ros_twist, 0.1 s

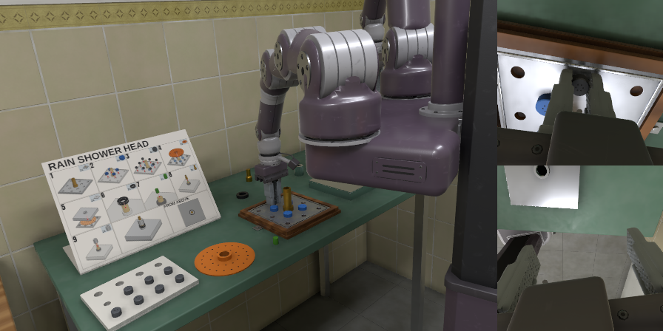R 262 -491 316, 1 0 -100, 0 -100 0, 94. L 447 -149 30, 0 1 -100, -25 -97 -1, 18. Base. Camera -211 756 510, 61 -73 -31, -79 -61 -10

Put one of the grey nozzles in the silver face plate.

right_twist: {linear: {x: 0.000, y: 0.000, z: 0.000}, angular: {x: 0.00, y: 0.00, z: 0.00}}
right_gripper: {position: 0.094}
left_twist: {linear: {x: 0.001, y: -0.002, z: 0.009}, angular: {x: 0.00, y: 0.00, z: 0.00}}
left_gripper: {position: 0.033}
cmd_vel: {linear: {x: 0.000, y: 0.000}, angular: {z: 0.00}}
